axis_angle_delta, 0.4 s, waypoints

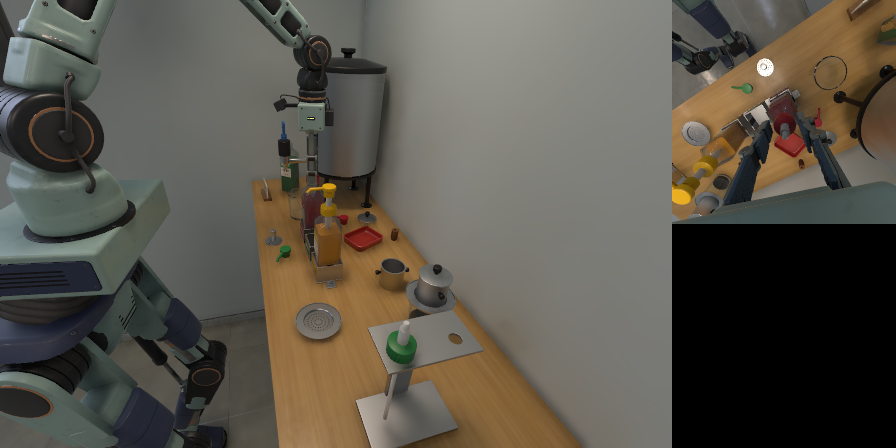R 428 272 202, 0 1 -100, 12 99 1, 44. Base. Camera 380 -491 510, 13 85 -52, 99 -13 4

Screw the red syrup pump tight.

position: 0.0 0.0 0.0; rotation: -0.01 -0.01 1.00 46.0
base: 0.0 0.0 0.0
